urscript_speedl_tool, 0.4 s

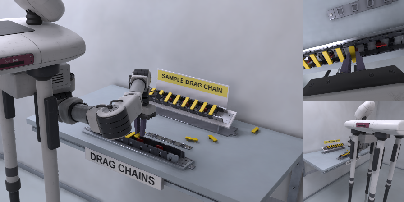R -18 753 1570, 0 100 0, 81 0 -58, 15. Base. Camera 1674, 1 37 93, 100 -4 0

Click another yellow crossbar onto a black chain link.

speedl(in_tool([-0.002, 0.002, 0.048, 0.00, 0.00, 0.00]), a=5)
rq_move(239)
set_base([0.000, 0.000, 0.000])
